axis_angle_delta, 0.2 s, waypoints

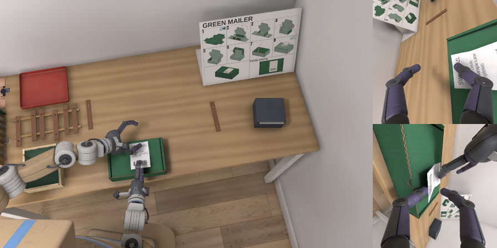R 403 -95 108, 88 14 -46, 44 12 89, 24, tips 0 -22 148, 0 19 146. L 531 -54 110, 59 -55 -60, -80 -28 -53, 70, tips 0 48 145, 0 -38 147. Base. Camera 117 -313 1438, 34 5 -94, 15 -99 0

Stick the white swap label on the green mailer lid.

right position: -1.8 -0.9 -0.1; rotation: -0.23 0.97 -0.01 0.5; gripper: 2.0; thumb: 0.0 0.5 -0.3; index: 0.0 0.0 0.0
left position: 0.4 0.6 -1.5; rotation: 0.82 -0.52 0.24 2.5; gripper: 7.7; thumb: 0.0 0.6 0.2; index: 0.0 0.0 0.0
base: 0.0 0.0 0.0
